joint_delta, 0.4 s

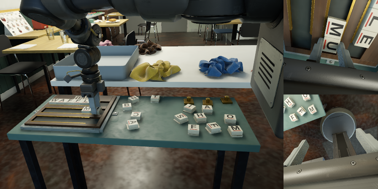R joints 122 -6 -85 118 -75 28 -141, 315 42 330, 0 0 -100, 0 -100 0, 110. L joints 91 76 -121 79 -60 6 11, 390 654 34, 0 0 -100, 99 11 0, 33. Torso joints 692. Base. Camera -294 274 437, 87 24 -42, 25 -97 -5

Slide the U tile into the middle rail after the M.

L490497498432505534445490 B500500500
